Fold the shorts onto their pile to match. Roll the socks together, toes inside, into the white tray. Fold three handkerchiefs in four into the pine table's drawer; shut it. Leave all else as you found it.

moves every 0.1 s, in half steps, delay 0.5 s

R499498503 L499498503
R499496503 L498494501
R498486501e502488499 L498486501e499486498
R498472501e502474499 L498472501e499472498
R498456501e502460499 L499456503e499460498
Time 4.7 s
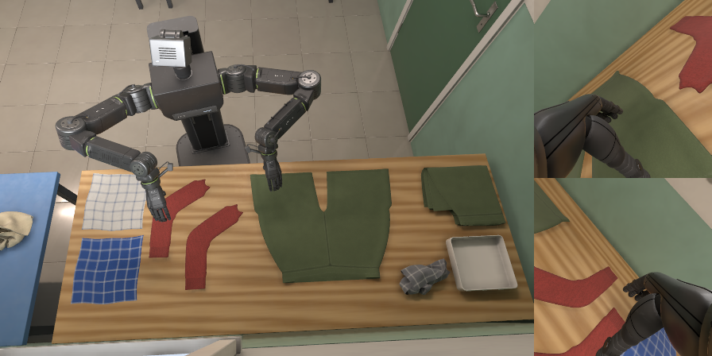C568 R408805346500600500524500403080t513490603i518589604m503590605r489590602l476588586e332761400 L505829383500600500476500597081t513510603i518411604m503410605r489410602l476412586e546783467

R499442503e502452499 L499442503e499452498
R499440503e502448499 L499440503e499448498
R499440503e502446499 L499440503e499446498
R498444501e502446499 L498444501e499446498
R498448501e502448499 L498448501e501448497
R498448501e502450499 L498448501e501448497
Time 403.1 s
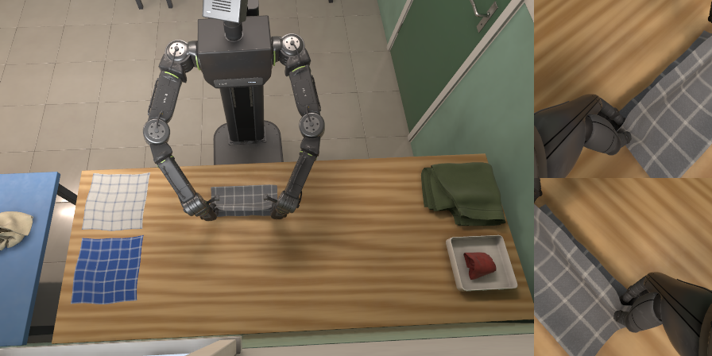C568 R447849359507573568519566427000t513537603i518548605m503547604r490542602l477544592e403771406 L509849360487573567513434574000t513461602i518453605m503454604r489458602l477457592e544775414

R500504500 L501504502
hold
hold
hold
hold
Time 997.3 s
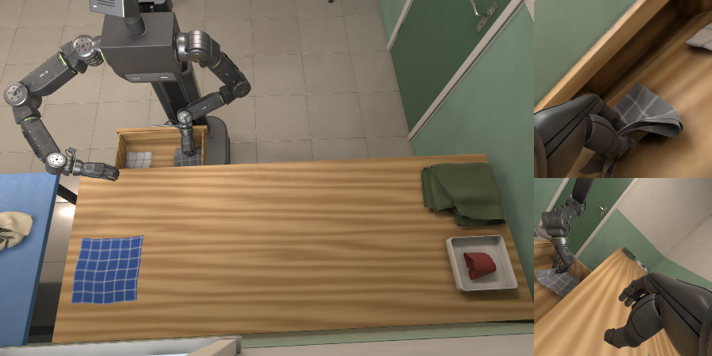C568 R341825388535594500594465500044t513511605i518568606m503568605r489568602l477569592e269773446 L404883440500599490496510599001t512471605i517459605m503458605r489459603l477459592e470827502

Lt500502500i500501500m500498500r500498500l500497500
Li500501500
Lt500503500i500499500m500497500r500497500l500497500
L501498502t500504500i500497500m500497500r500497500l500497500
Lt500503500m500498500
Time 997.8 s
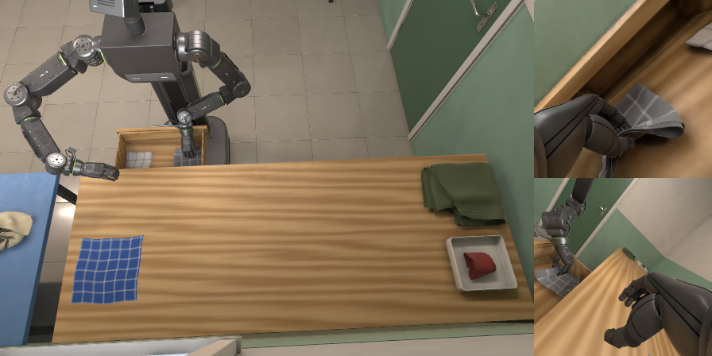C568 R341825388535594500594465500044t513511605i518568606m503568605r489568602l477569592e269773446 L404883440500599490496510599007t513469604i518448606m503451605r489451602l477450592e470827502

hold
Lt500502500i500498500m500498500r500498500l500498500
Lt500502500i500498500m500498500r500497500l500497500
Lt500502500m500498500r500498500
hold
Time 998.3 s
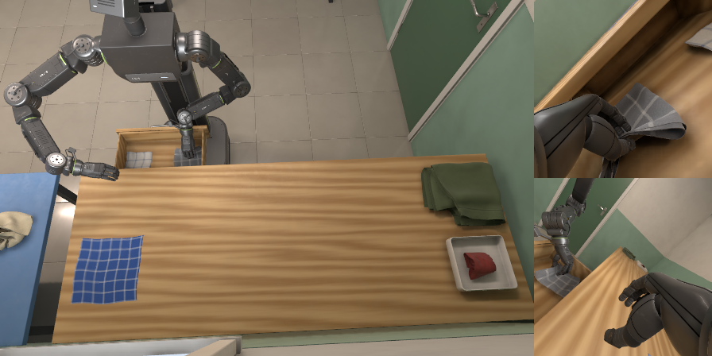C568 R341825388535594500594465500044t513511605i518568606m503568605r489568602l477569592e269773446 L404883440500599490496510599012t512473604i518448605m503448605r489448602l477446592e470827502

Lt500502500i500498500m500498500r500498500l500498500
Lt500503500i500497500m500497500r500497500l500498500
L501498502
Lr500499500
Lt501502500i500498500m500498500r500498500l500498500
Lt501503500i500498500m500498500r500498500l500497500
hold
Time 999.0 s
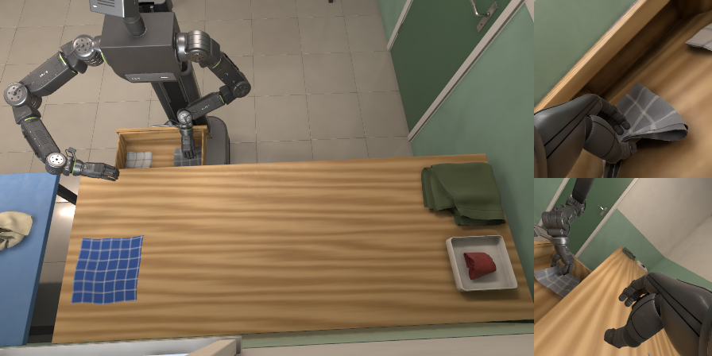C568 R341825388535594500594465500044t513511605i518568606m503568605r489568602l477569592e269773446 L404883440500599490496510599019t512477604i518445606m503444605r489444602l476442592e470827502

hold
Lt500502500i500498500m500498500r500498500l500498500
Lt500502500i500497500m500497500r500497500l500497500
L501498502
hold
Lt500502500i500498500m500498500r500498500l501498500
Lt500503500i500497500m500498500r500498500l500498500
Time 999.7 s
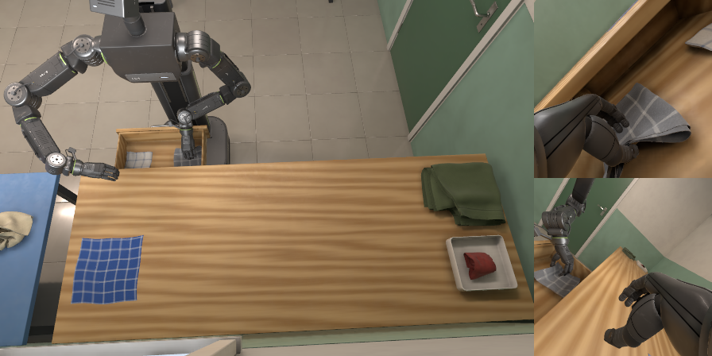C568 R341825388535594500594465500044t513511605i518568606m503568605r489568602l477569592e269773446 L404882440500599490496510599028t513481604i518441606m503441605r489440602l476438592e470827502

Li500498500
L501498502t500504500i500496500m500496500r500496500l500496500
Lt500502500i500498500m500498500r500498500l500498500
Lt500505500i500495500m500495500r500495500l501496500
L501498502t500502500i500498500m500498500r500498500l500499500
Lt500506500i500495500m500494500r500494500l500494500
Lt500502500i500499500m500498500r500498500l500498500
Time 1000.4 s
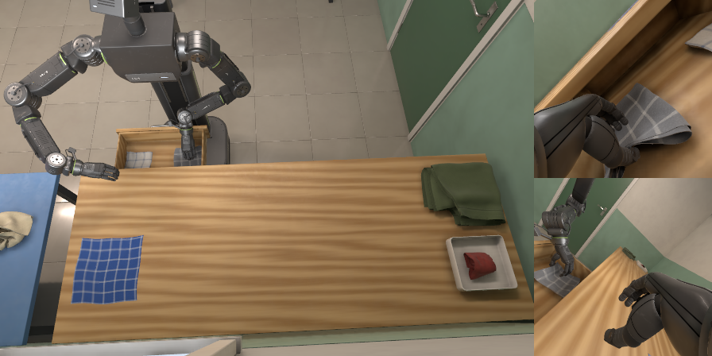C568 R341825388535594500594465500044t513511605i518568606m503568605r489568602l477569592e269773446 L404882440500599490496510599036t513485604i518436606m503436605r489436602l477434592e470827502

L501498502t500507500i500494500m500494500r500494500l501496500
L501498502502500499500t500502500i500498500m500498500r500498500l500499500
Lt500507500i500493500m500494500r500494500l500496499
L501496502t500503500i500498500m500498500r500498500
Lt500507500i500494500m500494500r500494500l500494498
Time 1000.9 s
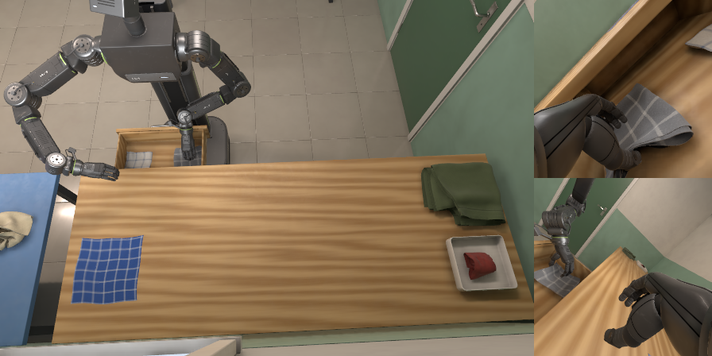C568 R341825388535594500594465500044t513511605i518568606m503568605r489568602l477569592e269773446 L404882440500599490496510599048t513491604i518430606m503430605r489430602l477427592e470827502

Lt500503500i500498500m500497500r500497500l500496499
L501498502t500506500i500494500m500494500r500494500l500494497
L501496502t500503500i500497500m500497500r500497500l500497499
L501490502500502500500t500504500i500496500m501496500r500496500l500496498
L502482499498504501500l500498499
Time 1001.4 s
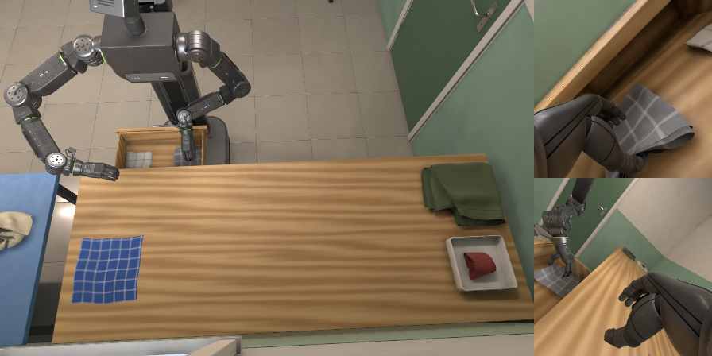C568 R341825388535594500594465500044t513511605i518568606m503568605r489568602l477569592e269773446 L404882440501600491496509599060t512497605i518424606m503425605r489424602l477424591e470827502

L500464493498508501500
L500448488496510500500m500499500e508496505
L498434485494510501500e504498510
L498430485494510501500l500501500e495500522
L498434485496510500500e489502523
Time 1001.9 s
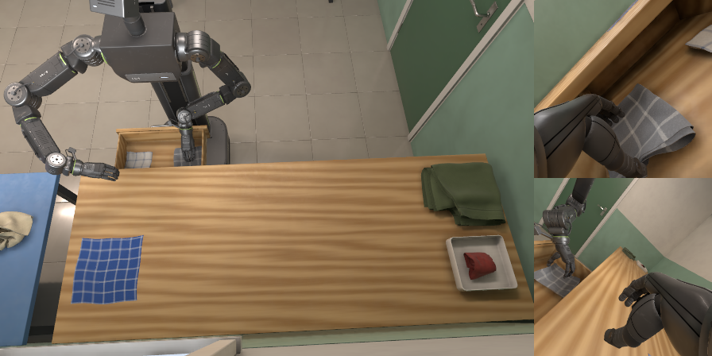C568 R341825388535594500594465500044t513511605i518568606m503568605r489568602l477569592e269773446 L404881440501600491496509599072t512503605i518419606m503419605r489418602l477418589e470827502

L501446486494508499500l500501501e484504524
L502466492e487504517
L502484496497502499500
L500494500l500499500
hold
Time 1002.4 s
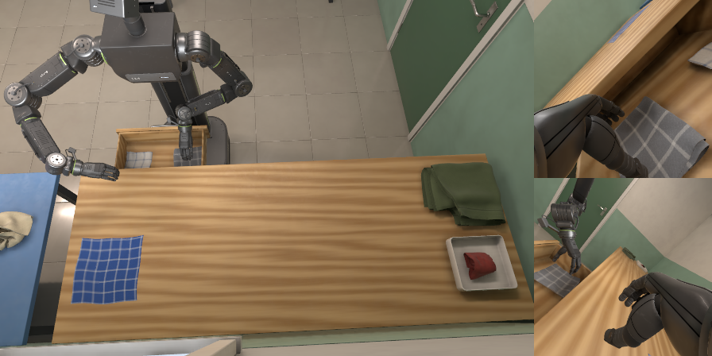C568 R341825388535594500594465500044t513511605i518568606m503568605r489568602l477569592e269773446 L404870437499599488503512599075t512505605i518417606m504417605r489417602l477417588e472826503

hold
hold
R501500490498508501500t500502500i500499500m500499500r500499500l500499500
R501502478500518500500t500507499i500496499m500498499r500497500l500498500
R499506468499528498500t500501500i500499500m500499500
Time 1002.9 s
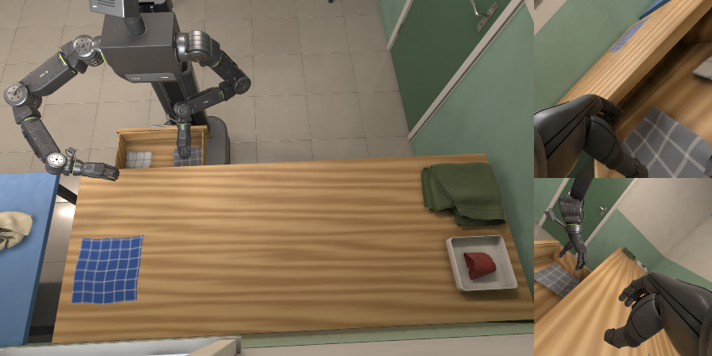C568 R341825388535594500594465500044t513511605i518568606m503568605r489568602l477569592e269773446 L404863435499599486506514599075t512505605i518417606m504417605r489417602l477418589e470826506

R499506461499534498500t500505500i500497500m500498500r500497500l500497500
R498508454499538498500t500500501
R497506450498542497500t500503500m500499500r500497500l500497500
R498508447498544497500t500508499i500495500m500498500
R499508444496544498500t500502500i500497500m500496500r500497500l500498500
R499510444497544499500t500504499m500499500
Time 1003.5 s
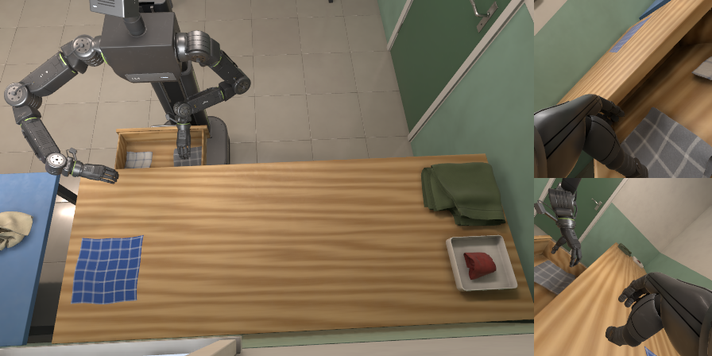C568 R341826384535594497593465491039t513514604i517566605m503566605r490566602l477568592e269774447 L404863435499599486506514599075t512505605i518417606m504417605r489417602l477418589e469826506

R500510443498542497500t500499500i500498500m500499500r500498500l500498500e512494481
R499512444498542497500t500501500l500498500
R499514444496542498500t500506499i500496499m500498500r500498500l500497500
R499516444494542499500t500500501i500499500m500496500
R500516446493540497500t500503500i500497500m500499500r500497500l500498500
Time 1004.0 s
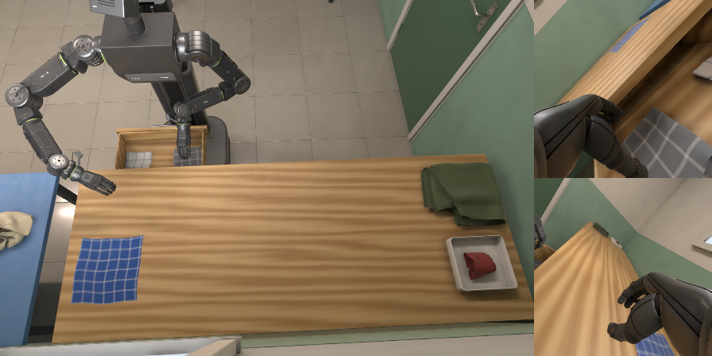C568 R341828373534593487587463466030t513520604i517561605m503564605r490563603l477564592e269775446 L404863435499599486506514599075t512505605i518417606m504417605r489417602l477418589e469826506

R500518446493538497500t500498500i500499500m500499500
R499520444493536497500t500502500i500499500r500497500l500498500
R499522442493538497500t500507498i500498499m500498499
R500524439493540497500t500501500i500498500m500495500r500498500l500497500
R498524436493544497500
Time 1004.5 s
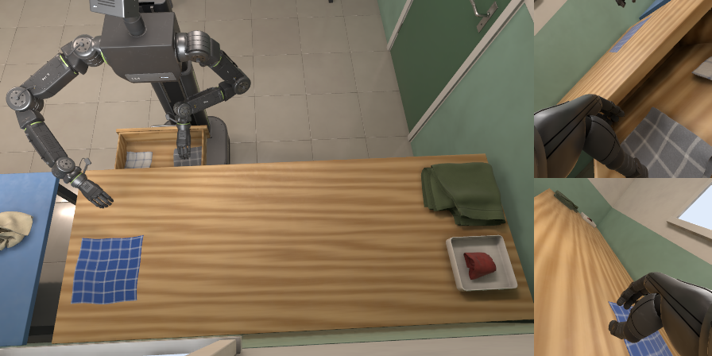C568 R340831361530592476572461442024t513523604i517558605m503561605r490560602l477561592e272773442 L404863435499599486506514599075t512505605i518417606m504417605r489417602l477418589e469826506

R496526432493548497500t500499501i500498501m500496501r500498500l500497500
R497528427493548500500t500501500i501500500m500501500
R497532419493548500500t501507498i500497499m500500499r500498500l500498500
R499540407493544500500t500499500i500499500m500499500
R501546396493540500500t500503500i500497500m500497500r500498500l500498500e617576461
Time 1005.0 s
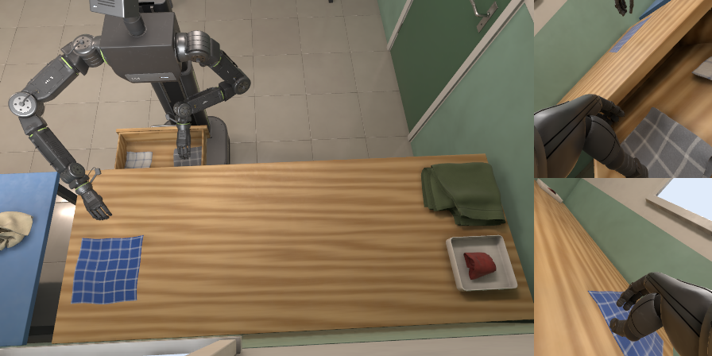C568 R340836348525590465552457426019t513526604i517556605m503559605r490556602l477559592e280768432 L404863435499599486506514599075t512505605i518417606m504417605r489417602l477418589e469826506

R503548406494536501500t499498501i500500501m500499500l500499500e615592476
R503542425494534501500e608596492
R502534457496524500500t500505499i500496499m500498500e579580503
R500530481t500501500i500498499m500501500
R500524493t501506499i500496499m500499500
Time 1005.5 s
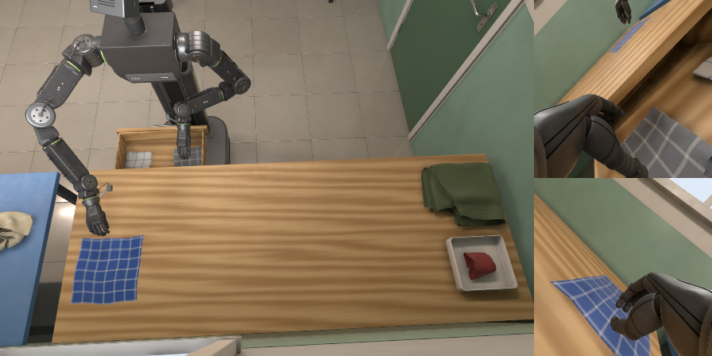C568 R339843331514588455524453415014t513528603i518553605m504556605r490554602l477555592e298768421 L404863435499599486506514599075t512505605i518417606m504417605r489417602l477418589e469826506

R500520500t500497501i500502501m500499501
R500514500i500502501
R501512502m500498500
hold
hold
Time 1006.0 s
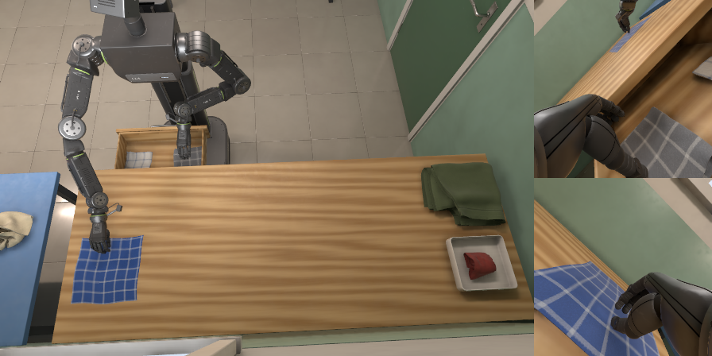C568 R339851316505587451507450413010t513529604i518550605m504554605r490553602l477554592e317785418 L404863435499599486506514599075t512505605i518417606m504417605r489417602l477418589e469826506

hold
Rt499496501
Rt499495501
Rt499494501
R499502503502500499500t499493501
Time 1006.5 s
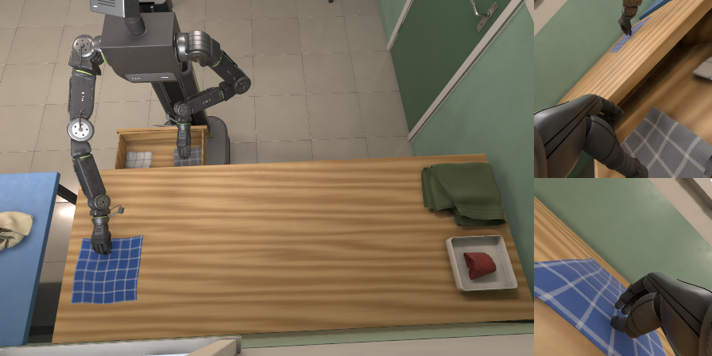C568 R339855316504587450506450414010t513529604i518552606m504552605r490553602l477554592e322790420 L404863435499599486506514599075t512505605i518417606m504417605r489417602l477418589e470826506

R499502506508500498500
R509504511513498494500t499492502e499480491
R508504514516498492500t499491502e508462483
R499502514519498493500t500490503e516454481
R490500514521500492500t501489503e511460484
R487502513524500493500t501488503
R491504515527500490500t500488502
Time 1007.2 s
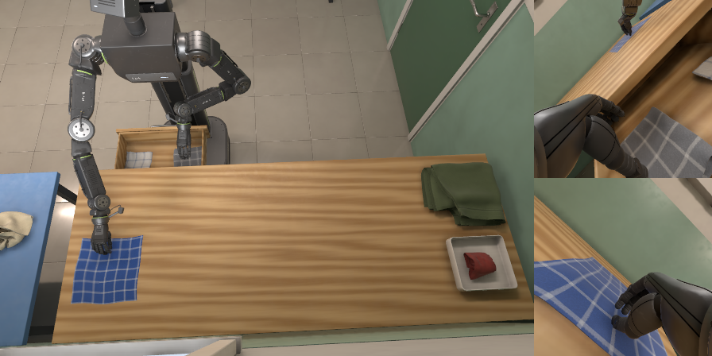C568 R339855316505588452506452413009t513530603i518552606m504552605r490553602l477554592e322790420 L404863435499599486506514599075t512505605i518417606m504417605r489417602l477418589e469826506

R493504519529500489500t499488502
R496504521529500489500t499487502
R499506524528498492500t498488502
R499506529527496498500
R500506535527496502500
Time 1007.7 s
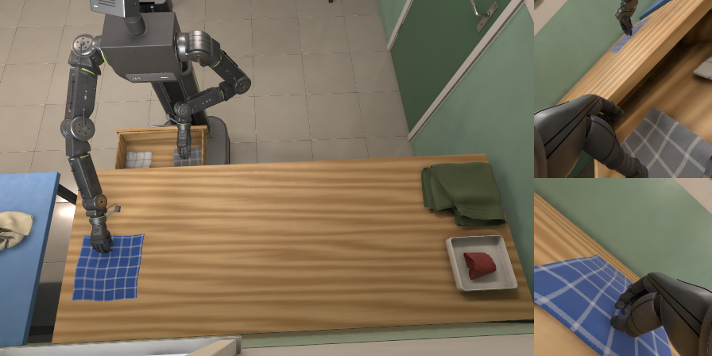C568 R339855319511593466504465406010t514529604i518552606m504552605r490552602l477554592e323781416 L404863435499599486506514599075t512505605i518417606m504417605r489417602l477418589e469826506

R499506540529494505500t498490501
R498506543528494507500
R498506546523496507500t498492501
R497506549516498507500
R498506550510498508500t498496501
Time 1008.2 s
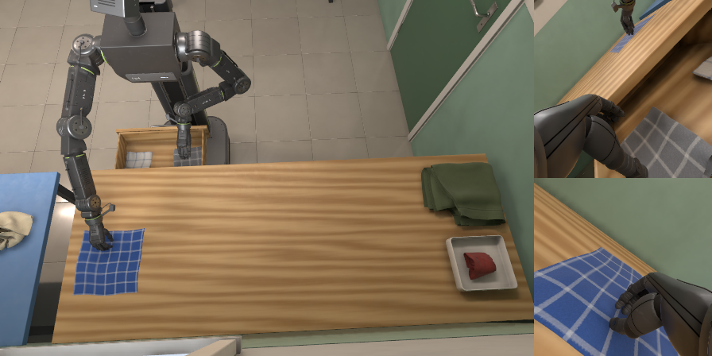C568 R339855323516598485504484401014t513526605i518552606m504552605r490553602l477554592e321776415 L404863435499599486506514599075t512505605i518417606m504417605r489417602l477418589e470826506

R499504552
R500504554501498506500t499498500
R500506554500500507500i500501500m500501500r500501500l500501500e459474509
R502506553498500508500e453486512
R501508551496502509500t500494500i500503500m500504500r500504500l500503500e442506520
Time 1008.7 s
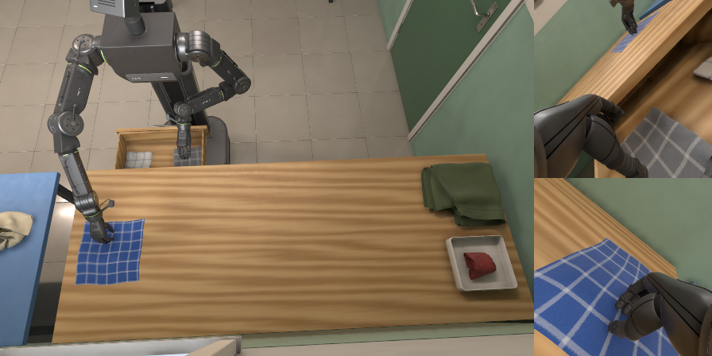C568 R338855332511599500507499400018t512521605i518552606m504552605r490553602l477554592e317768414 L404863435499599486506514599075t512505605i518417606m504417605r489417602l477418589e470826506

R499506548490502511500i500503500m500504500e439514523
R499504540489502509500t501490500i500505500m500506500r500505500l500505500e447522521
R501502532490502506500t501489500e458522519
R501502525t501486500i500505500m500504500r500505500l500505500
R501502521496500500500t501488501
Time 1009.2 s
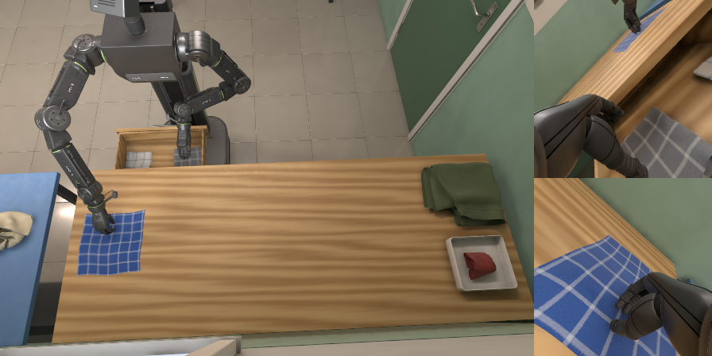C568 R338856342505600499507499400016t511525604i518553606m504553605r490554602l476556592e308763416 L404863435499599486506514599075t512505605i518417606m504417605r489417602l477418589e470826506

R499504517t501488501i500505500m500504500r500505500l500505500e480512513
R499504517t501490501e480516513
R498504515500500500500t501489500i500505500m500505500r500505500l500505500e483518511
R499504514e486516508
R498504513t500490499i500505500m500505500r500505500l500505500e488514507
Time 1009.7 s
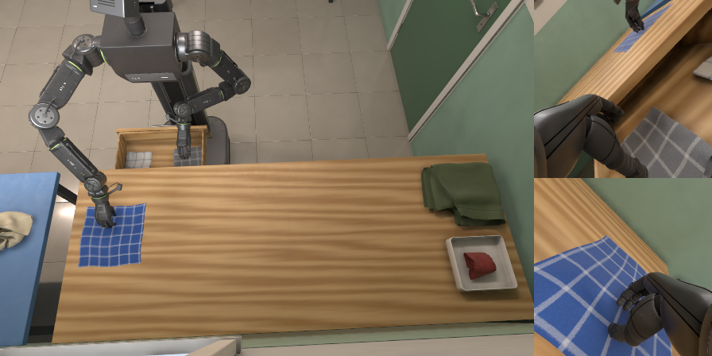C568 R338855348501600494506494400030t512517604i518559606m503560605r490560602l476561592e300765419 L404863435499599486506514599075t512505605i518417606m504417605r489417602l477418589e470826506

R500504512
R499504514t500491500i500505500m500505500r500505500l501503500
R499504514t500493500l501503500
R498504515500502500500t500493500i500505500m500505500r500505500l501503500
R499504517
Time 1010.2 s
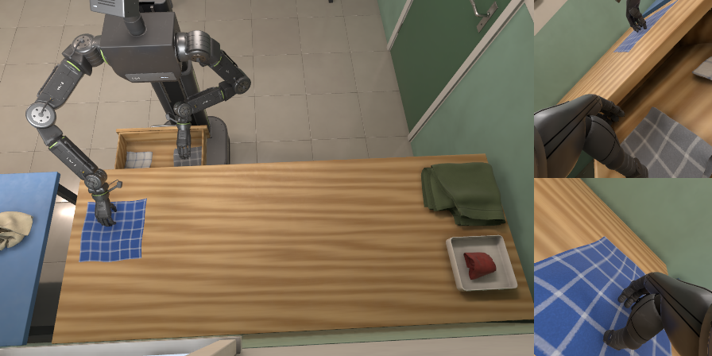C568 R338855350501600493506493400045t513508604i518565606m503565605r489566602l476567592e296767421 L404863435499599486506514599075t512505605i518417606m504417605r489417602l477418589e470826506

R499504522i500503500m500503500r500503500l500504499
R501504528503502501500t500498500i500502500m500502500
R501504532506502501500i500502500m500502500r500502500
R501506532507502500500t501500500
R501504528507500500500t501501500
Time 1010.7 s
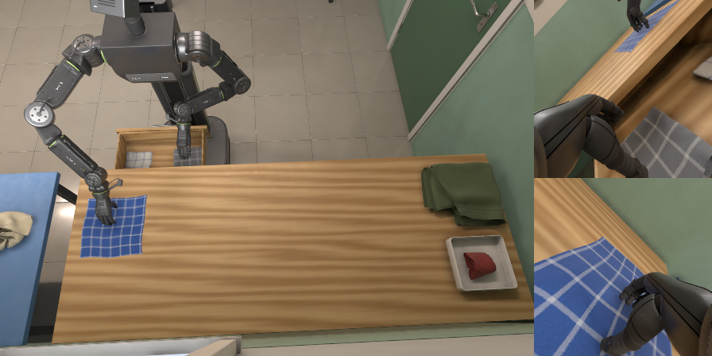C568 R338855353501600493505493400059t513500604i518572606m503572605r489573603l477573592e294768422 L404863435499599486506514599075t512505605i518417606m504417605r489417602l477418589e470827506

R500504519
Rt501501501
Rt501501501
Rt501502501
hold
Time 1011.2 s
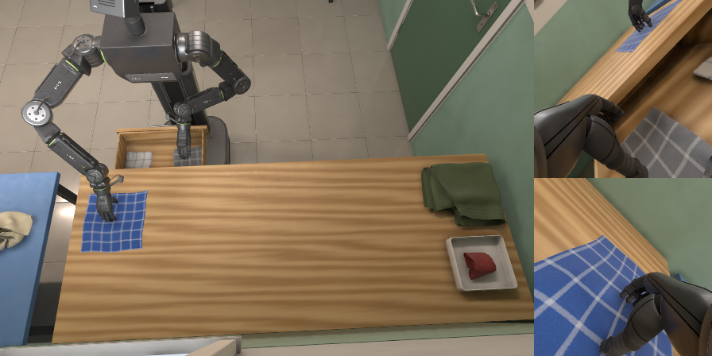C568 R338856358500600497504497400062t512500604i518575606m503575605r489576603l477577591e292767424 L404863435499599486506514599075t512505605i518417606m504417605r489417602l477418589e470827506

R500504504
R508504509t500502500
R516504514
R526504519
R531504523t503501500
R535504526
R537504526t504500500
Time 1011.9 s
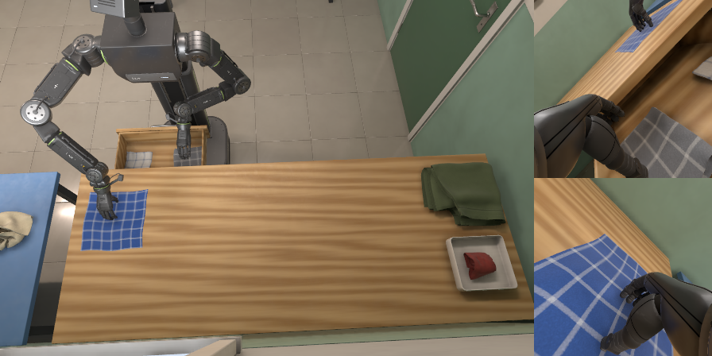C568 R338856359500600498504498400060t513502605i518575606m503575605r489576603l477577591e291767424 L404863435499599486506514599075t512505605i518417606m504417605r489417602l477418589e469827506

R541502529500500500500
R542502530t504499500
R542502530
R542502530t503499500
R544502529
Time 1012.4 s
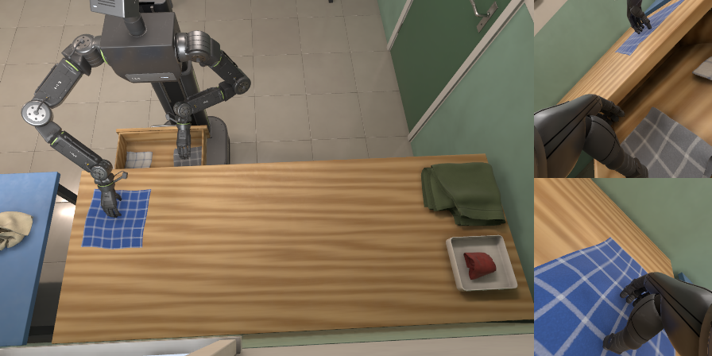C568 R342856362500600498504498400058t511505604i518575606m503575605r489576603l477577591e292768424 L404863435499599486506514599075t512505605i518417606m504417605r489417602l477418589e469827506

R543502528500500500500t502499500
R540502527
R542502526
R542502526t501499500e526506489
R544502525
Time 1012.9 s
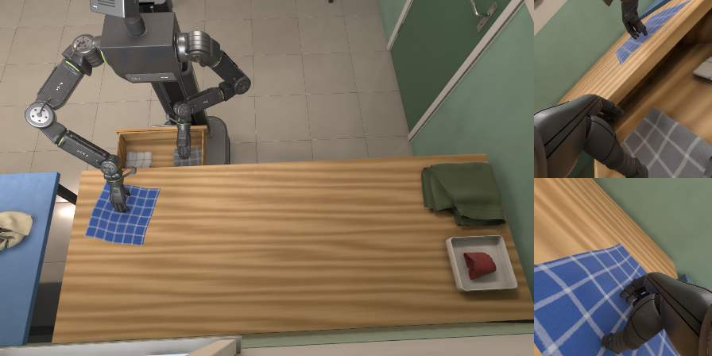C568 R351856368500600498504498400058t513504604i518575606m503575605r489576603l477577591e295770422 L404863435499599486506514599075t512505605i518417606m504417605r489417602l477418589e469827506

R544502525
R544502525
R544502525t501500500
R544502525
R544502525500500500500
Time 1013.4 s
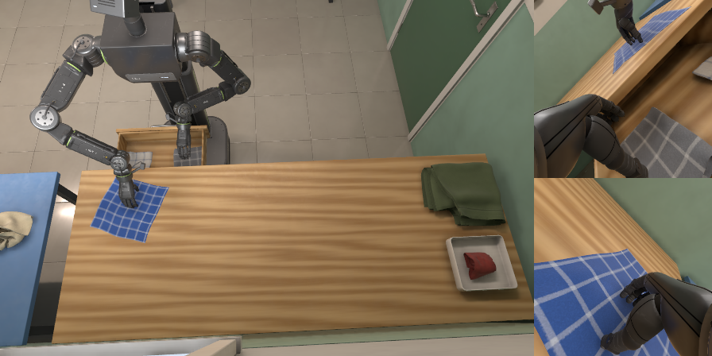C568 R360856373500600499504499400059t513503604i518575606m503575605r489576603l477577591e300771420 L404863435499599486506514599075t512505605i518417606m504417605r489417602l477418589e469826506

R544502525t500500501e531506490
R543502528
R541502529t500501501
R541502529
R541502531t502501500
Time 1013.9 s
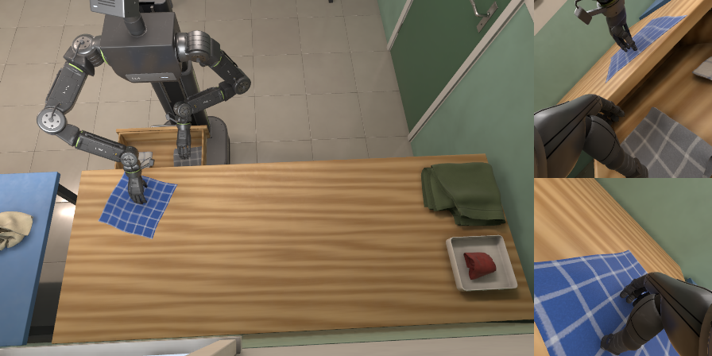C568 R368856377500600499504499400059t513503604i518575606m503575605r489576603l477577591e304773419 L404863435499599486506514599075t512505605i518417606m504417605r489417602l477418589e469826506

R542502533
R538502535t503500500
R534502536e526508496
R526502538e521506496
R518502541t503499500e515506498
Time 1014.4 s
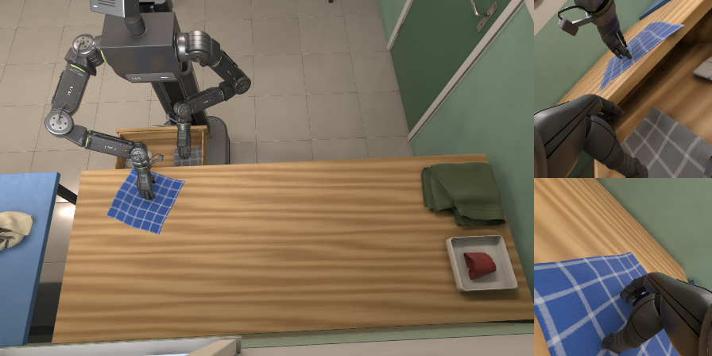C568 R378856383500600499504499400059t511504605i518575606m503575605r489576603l477577591e312775417 L404863435499599486506514599075t512505605i518417606m504417605r489417602l477418589e469826506

R510502543e512508500
R505502542t502499499
R504502537
R501502525
Rt500498500
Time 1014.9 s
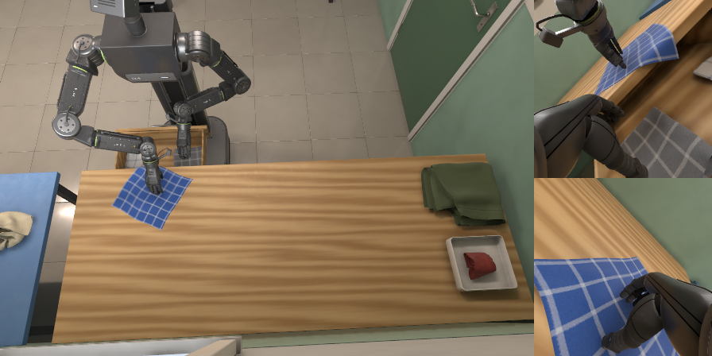C568 R385856389500600499504499400058t512504605i518575606m503575605r489576603l477577591e316777416 L404863435499599486506514599075t512505605i518417606m504417605r489417602l477418589e469826506

Rt499498500
hold
Rt498499500
hold
hold
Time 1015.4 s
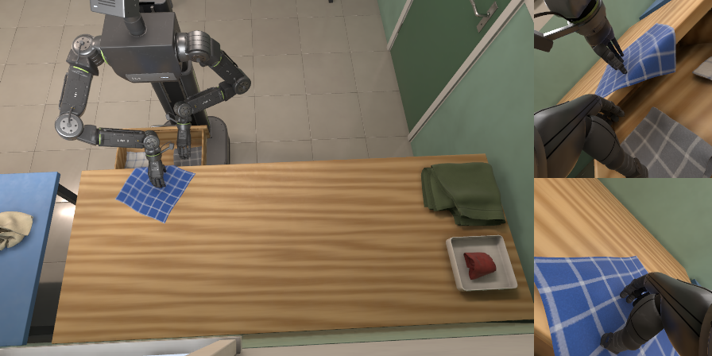C568 R386856396500600499504499400058t515504604i518575606m503575605r489576603l477577591e317778416 L404863435499599486506514599075t512505605i518417606m504417605r489417602l477418589e469826506

R499502503503500501500
R498502501507498500500t498499501
R498504501507492500500
R498504501504486500500t500500501
R501504502503480501500t501501500r500499500l500499501
R503504501503480501500t501507500i500497500m500498500r500495500l500495501
R506504501503480501500t501513499i500494500m500497500
